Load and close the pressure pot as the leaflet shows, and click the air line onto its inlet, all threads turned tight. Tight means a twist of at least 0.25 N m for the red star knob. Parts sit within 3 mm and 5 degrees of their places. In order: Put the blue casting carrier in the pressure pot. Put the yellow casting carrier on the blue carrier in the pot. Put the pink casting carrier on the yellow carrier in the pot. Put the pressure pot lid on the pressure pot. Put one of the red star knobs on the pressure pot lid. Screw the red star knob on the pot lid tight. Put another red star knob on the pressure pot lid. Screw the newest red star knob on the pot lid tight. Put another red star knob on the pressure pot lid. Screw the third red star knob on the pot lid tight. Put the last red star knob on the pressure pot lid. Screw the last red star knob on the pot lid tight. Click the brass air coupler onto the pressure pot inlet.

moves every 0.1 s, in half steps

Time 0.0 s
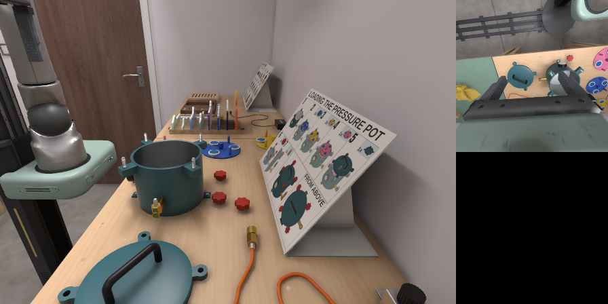C525 R414510348500600500501500600110e366465423

R500500500500500500460
R504492506500500500460
R511478515500500500460
R520458531500500500480
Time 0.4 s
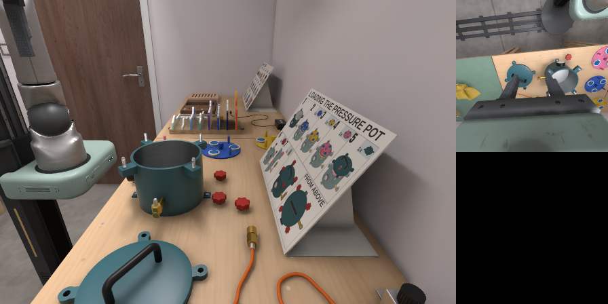C525 R416508349500600500501500600055e366465423

R530442547
R539438560
R545442570
R550450576
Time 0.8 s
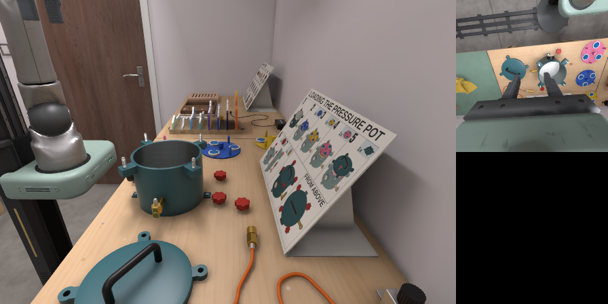C525 R425494364500600499501501600049e366464426

R552464580
R554480583
R556494585
R556512585
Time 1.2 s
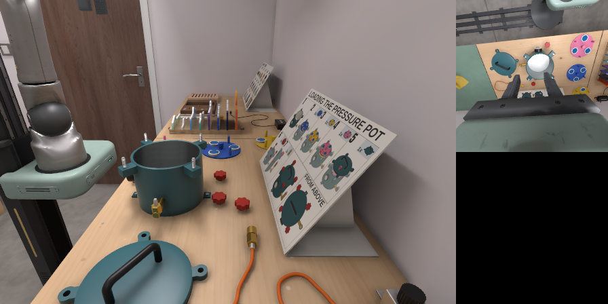C525 R438490383500600500501500600049e367464429

R554526583
R552536582
R550546578
R548554574
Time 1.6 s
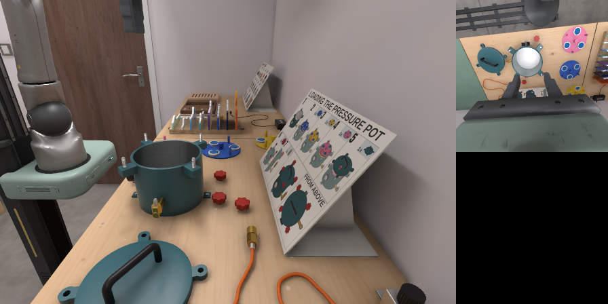C525 R449499401500600500501500600049e367464432

R545560570
R543564568
R543568566
R541572562
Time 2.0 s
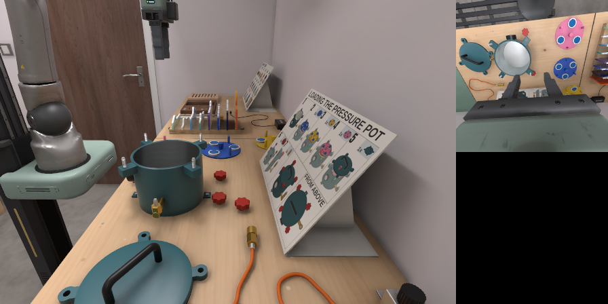C525 R459514416500600500501500600049e370464433

R539576558
R539576558
R539576560
R539574560
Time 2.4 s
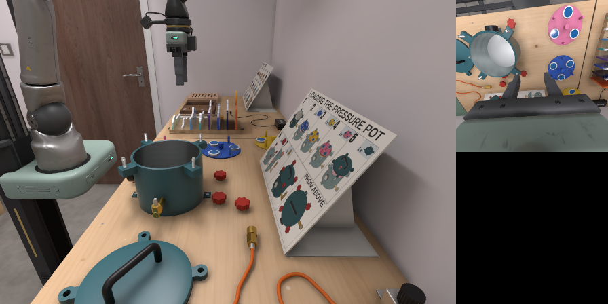C525 R468532429500600500501500600049e377465432

R537574558
R537576558
R539578558
R539576560e558522491
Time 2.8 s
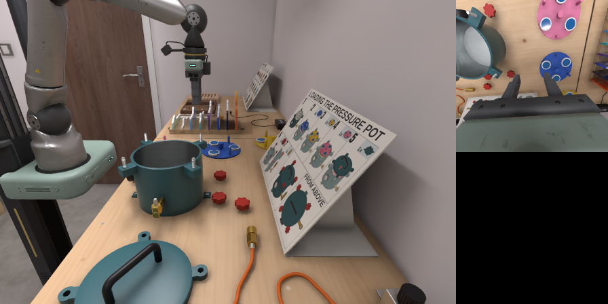C525 R477549443500600500501500600049e388469431

R537576560
R537576556
R539576560
R539576558
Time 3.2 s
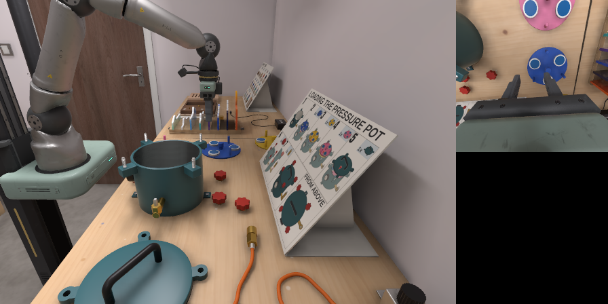C525 R485566456500600500501500600049e402475431

R539576558
R535576554
R530576547
R520564533
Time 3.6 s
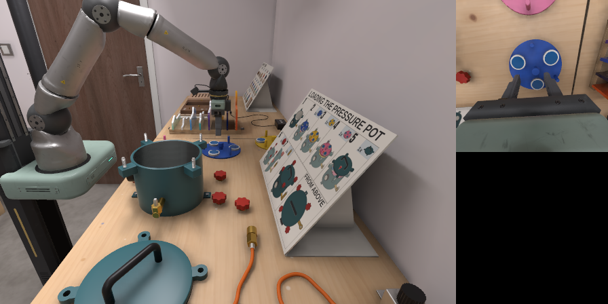C525 R492583467500600500501500600049e416484435

R511548517
R504528508
hold
hold
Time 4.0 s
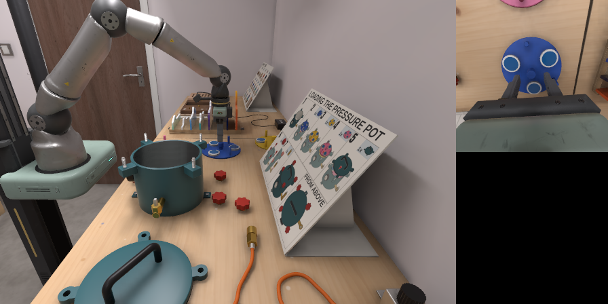C525 R493588469500600500501500600049e420487437

hold
hold
R504516498
R506534498
R504538498
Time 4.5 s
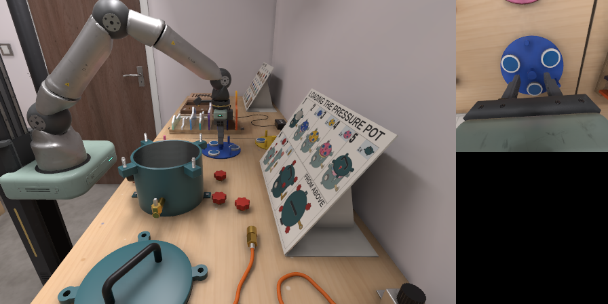C525 R494591468500600500501500600049e422489437

R500532498
R500520500
hold
hold
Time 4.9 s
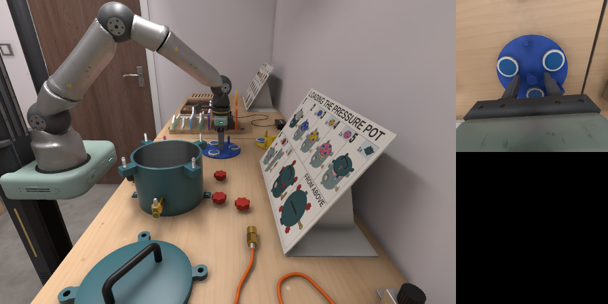C525 R494596468500600500501500600049e424491437

hold
R500500500500500500460
R498500500500500500460
R500500500500500500465
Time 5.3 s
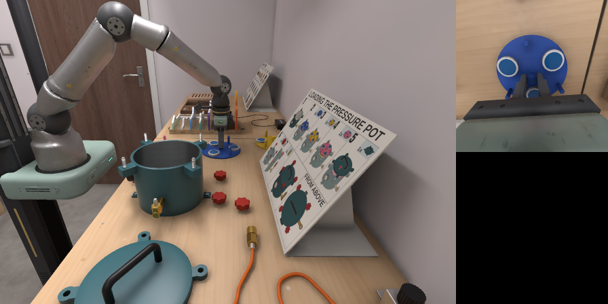C525 R494596468500600500501500600021e423491437

R500500500
R500496500
R500482498
R498460496
R493436486
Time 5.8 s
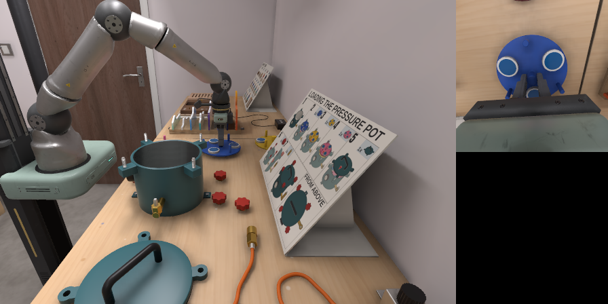C525 R494592468500600500501500600020e422489437

R491416476
R486408467e457464478
R484406461500502502500
R482410453
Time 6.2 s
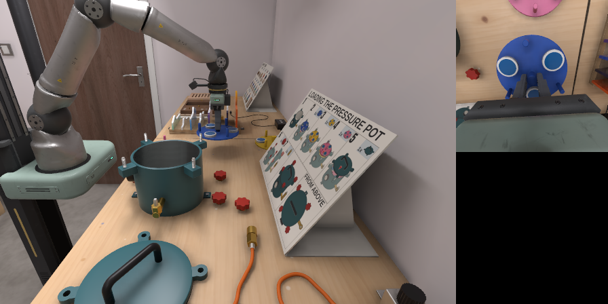C525 R491573461500600500502500600020e412481433

R480414451
R475428437
R468442423500502500500
R464458414
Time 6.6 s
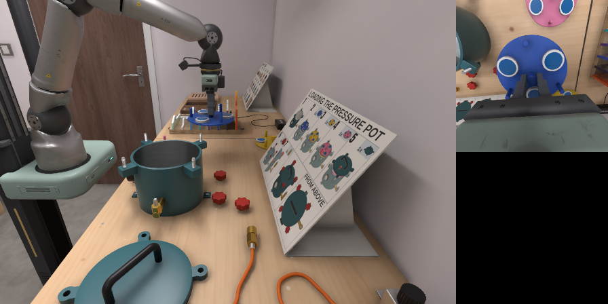C525 R485556447500600500503500600020e400474429

R462470410
R462482408
R461488406500502500500
R461494406
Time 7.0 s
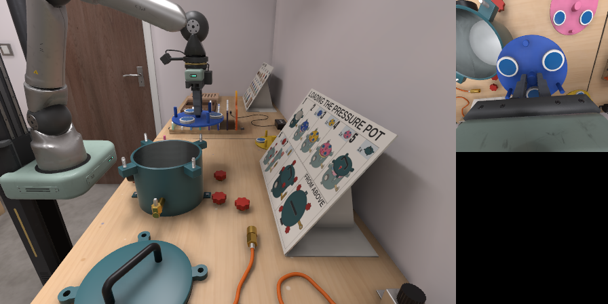C525 R476552426500600501504499600020e389469426

R461498406
R459502406498502502500
R459504406
R462506410500502500500
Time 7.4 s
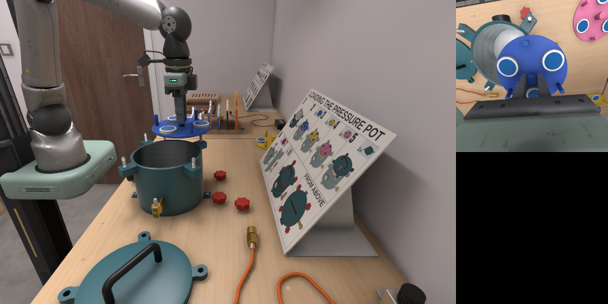C525 R467552405500600500505500600020e383468424

R466508418
R475508437
R484506459
R491502480
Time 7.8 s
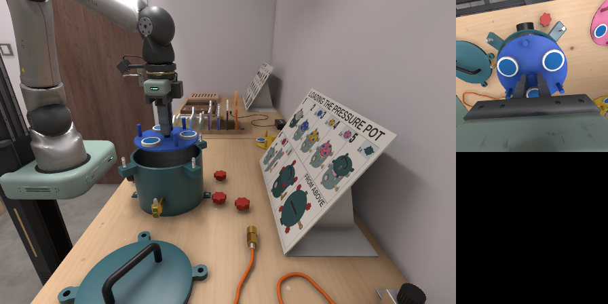C525 R462554391500600501505499600020e381468421

hold
hold
hold
hold
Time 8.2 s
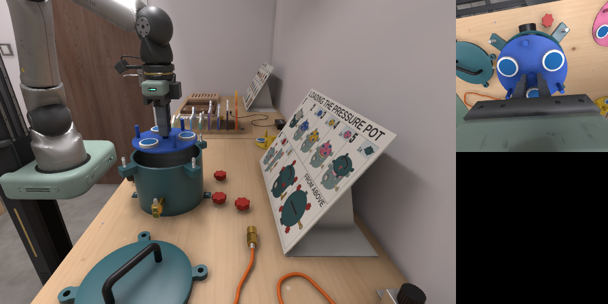C525 R461554390500600500505500600020e381468421

R500516502
R500538502498502500500
R500558502
R498570500
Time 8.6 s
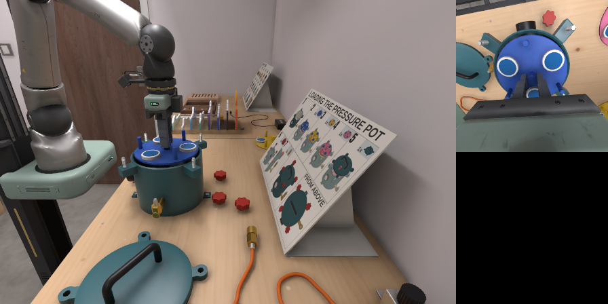C525 R461564390500600499506501600020e383468420

R498576500500500498500e521512475
R500576500
R500576500
R500574502
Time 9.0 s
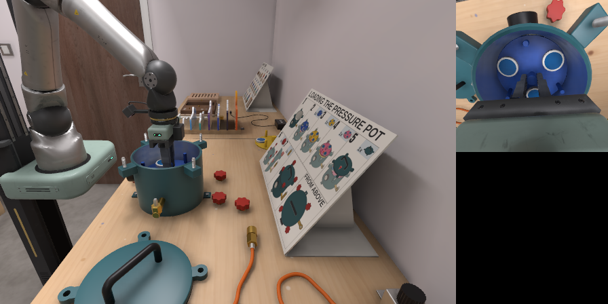C525 R461582390501600500506500600020e389472414

R500562500
R500548500
R500536500
R498526500
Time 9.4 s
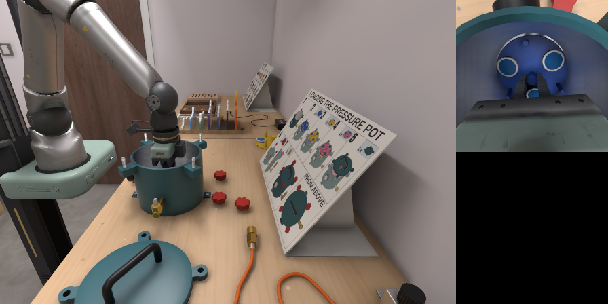C525 R461592390501600500506500600020e394475411

R498514500
R500504500500500500515
hold
hold
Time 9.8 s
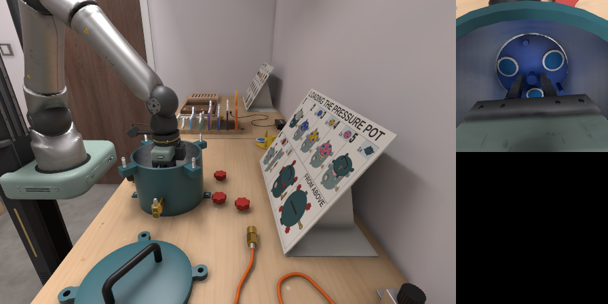C525 R461593390501600500506500600035e395475410

hold
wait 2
R500480500
R500458500
R500430500
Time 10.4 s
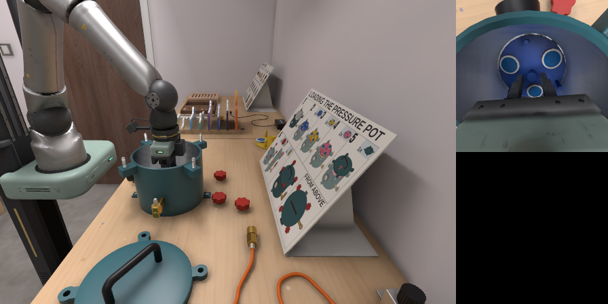C525 R461589390501600499506501600035e393474412

R500410500
R504400504
R511402514500500500514
R530416535500498498500
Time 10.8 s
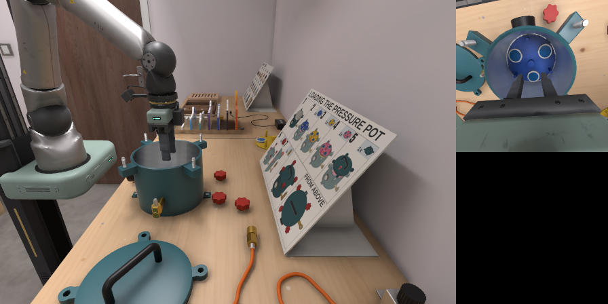C525 R462567392501600499506501600049e384469418

R551436556502494494500
R565464569502492492500
R570486577502494492500
R572500581502494494500
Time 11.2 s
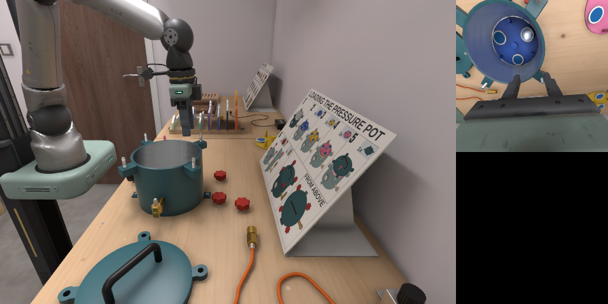C525 R475558406507600500501500600049e388470421

R572508581502494494500
R572512581500494492500
R572512581500492490500
R572514581501492488500
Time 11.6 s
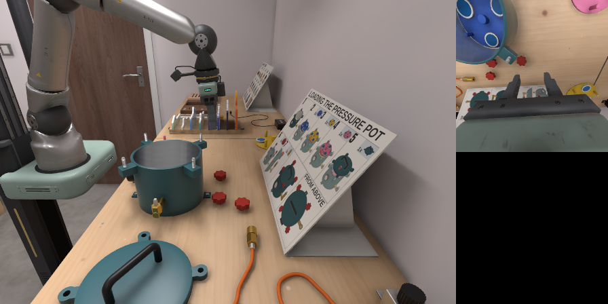C525 R490560422511599501497500600049e399474423

R572518581503492488500
R572518581501490488500e552530507
R572518579501490488500e555532511
R570520577502492490500
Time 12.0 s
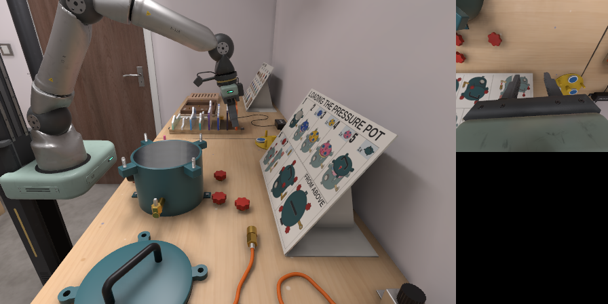C525 R508564442520598503489499599049e411481426

R570522579502494490500
R572522581502494490500
R572520579502492490500
R570522579502492490500
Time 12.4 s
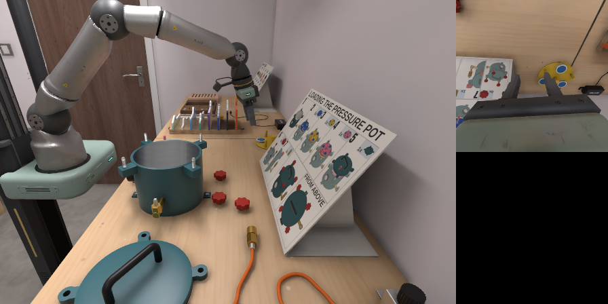C525 R524569460526596506484499599049e424491433

R570522579501492488500
R572522579501492488500
R572524577500492490500
R565536569500494492500
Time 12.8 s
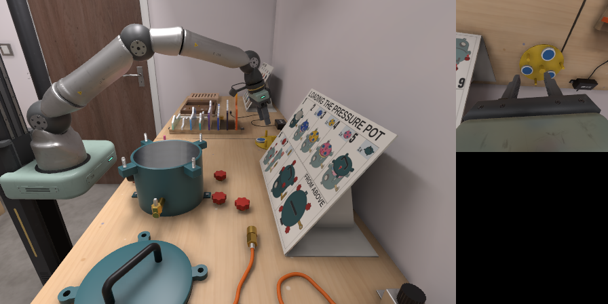C525 R540574478533594508478500597049e436506444

R555546557502494492500
R538544534
R521536513
R508522504500500498500
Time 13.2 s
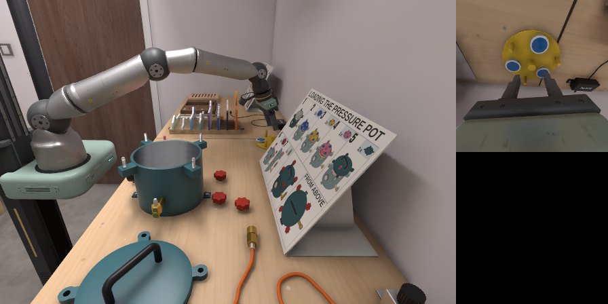C525 R548583486535593509475500597049e443519450

hold
hold
hold
hold
hold
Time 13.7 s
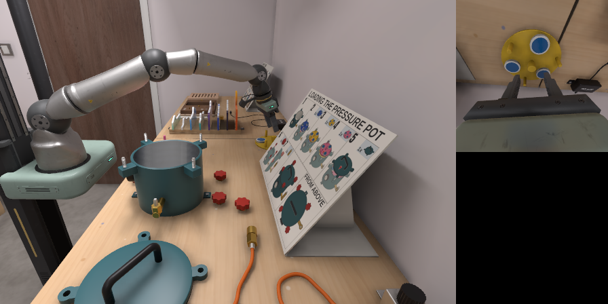C525 R549584486536593509475500597049e443519451

R504512500
R508526502
R510540504
R508544502
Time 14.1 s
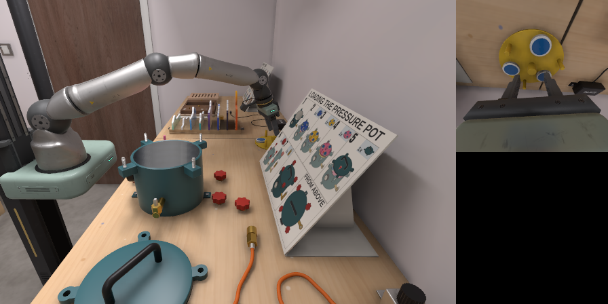C525 R550589487536593509475500597049e444523451

R508540502
R506530502
R502516502
R500504500
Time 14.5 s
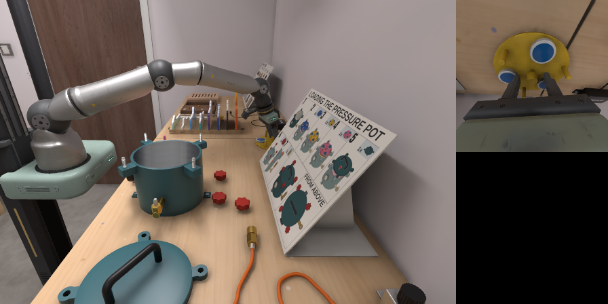C525 R551596487536593509475500597049e446527452

hold
hold
R500500500500500500460
R500500500500500500460
R500500500500500500462
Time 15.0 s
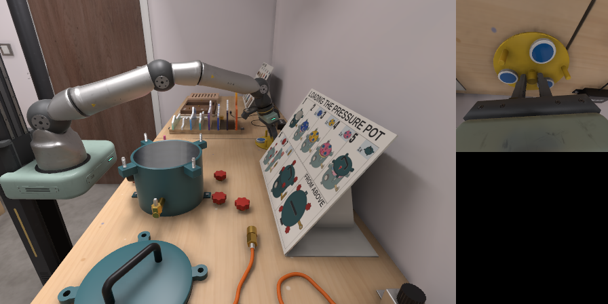C525 R551596487536593509475500597021e446527452

hold
R498490498
R496474496
R487456485500504500500
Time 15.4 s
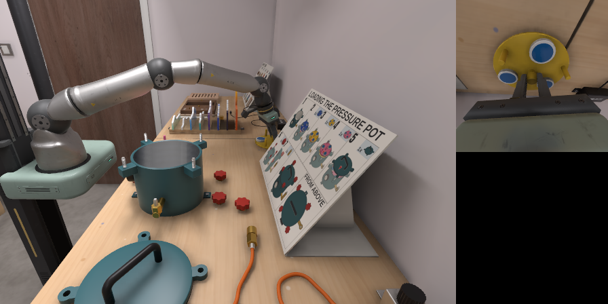C525 R551594487536593509475500597020e445526452

R470442465500510500500
R451440446500516500500
R441448437500518500500e448402452
R437456431500518500500e444410455
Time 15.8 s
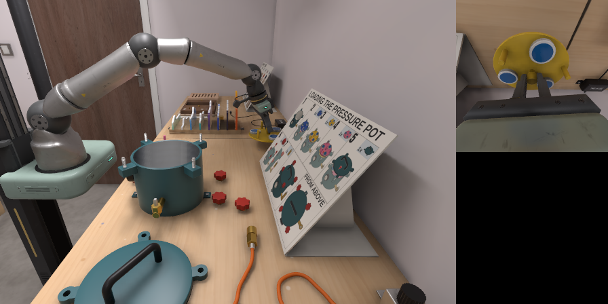C525 R541582476537593505486500599020e436506444

R436458427500518500500
R435456429500518502500
R436458429500518502500
R437458431500518502500
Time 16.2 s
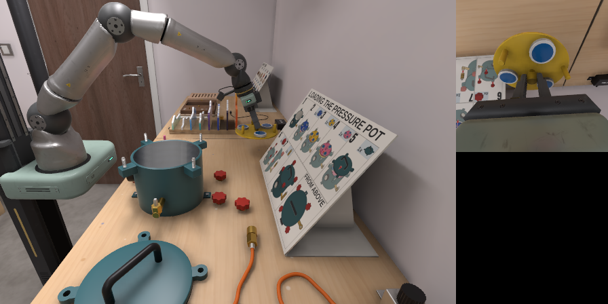C525 R527572460538593500500500600020e422489437

R437458431500518502500
R436456429500520500500
R436456429500518500500
R436456429498518502500
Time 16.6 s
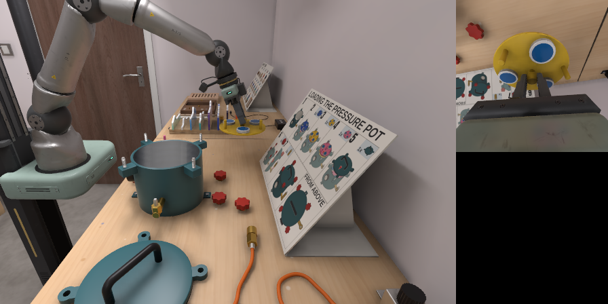C525 R514564446538593496513499599020e406477433

R436458429498518502500
R437458431500518500500
R435458429500520500500
R434464427500520502500
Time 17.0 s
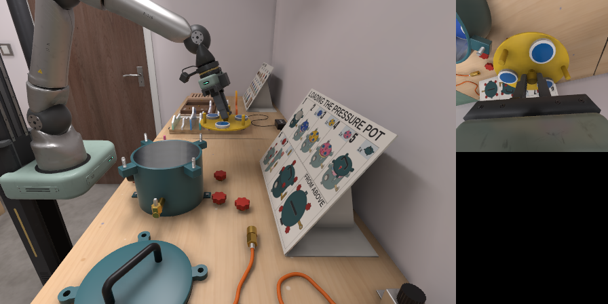C525 R498554428536593489529500596020e391470431

R434472427500518502500
R432480425500518500500
R430486425500520500500
R428494423498520502500
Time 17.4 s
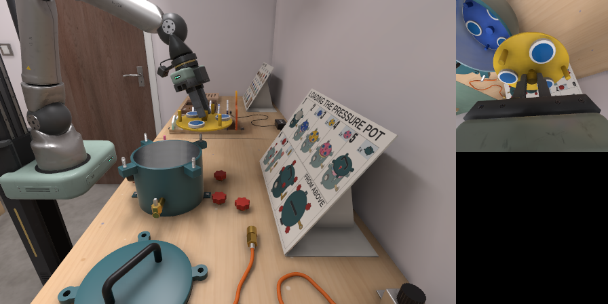C525 R482549412534593485542499591020e377466432

R430504423500520502500
R432512427500520500500
R437518431498518500500
R447516444500514500500
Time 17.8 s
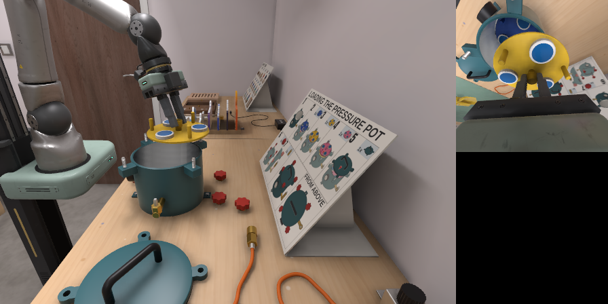C525 R469551397532593480554500584020e368464433

R462512460500510500500
R477508477
hold
hold
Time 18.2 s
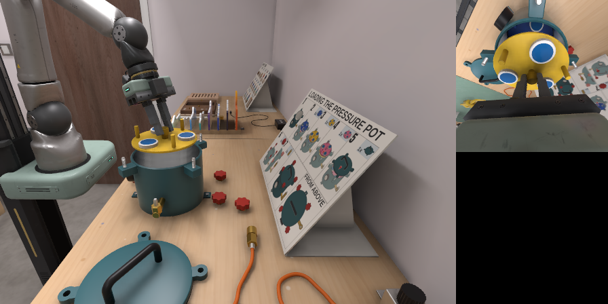C525 R461554389530593478559500581021e366464433

hold
R500498500500502500500
R500502500
R502518500
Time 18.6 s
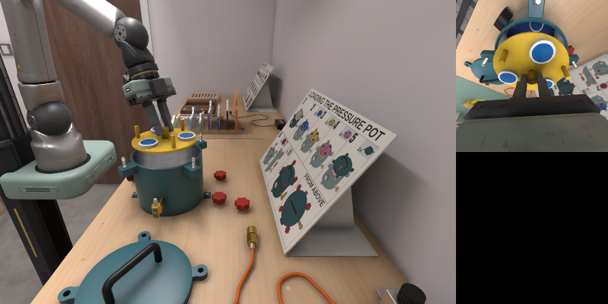C525 R461554389530593478560500580021e366464433

R502536500
R500556502
R500568502
R500576500
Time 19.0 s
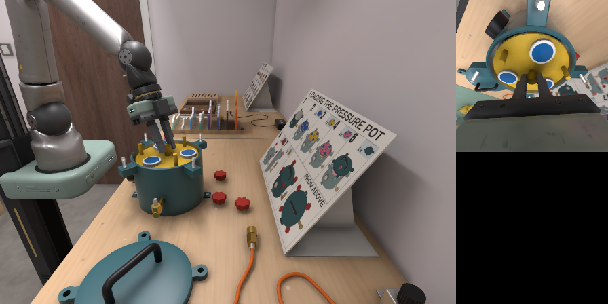C525 R462566390530593478560500580021e372465431

R500574500
R500560500
R500546500
R498536500
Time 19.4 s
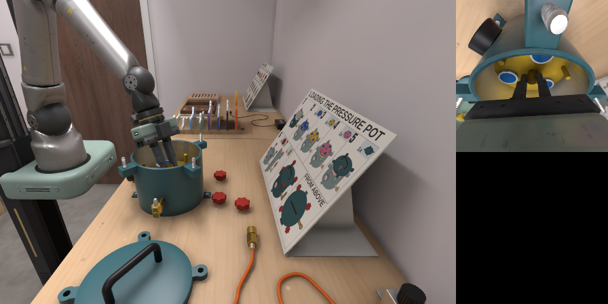C525 R462581389530593478560500580021e380467427

R498526502
R500512502
R500504500500500500515
hold
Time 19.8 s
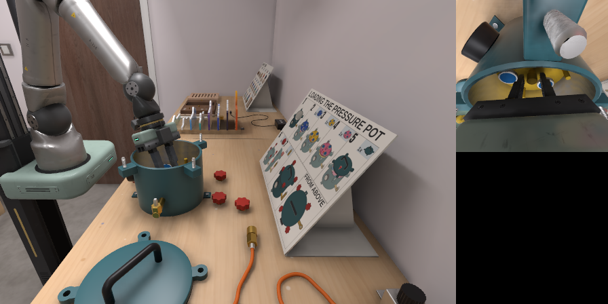C525 R462584390530593478560500580036e382467426

hold
hold
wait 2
R500482500
R500462500
